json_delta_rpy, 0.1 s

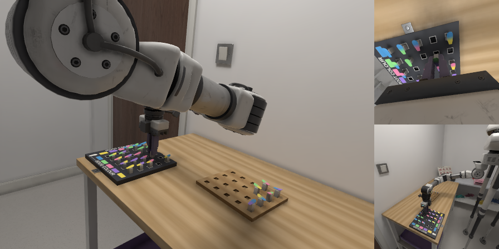R 601 390 53, 0 0 -100, 7 -100 0, 12. Base. Camera 163 -272 382, 64 72 -27, 76 -64 9

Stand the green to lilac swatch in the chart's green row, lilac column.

{"arm": {"position": {"x": 0.6, "y": -0.6, "z": -4.2}, "grip": 0.08}}
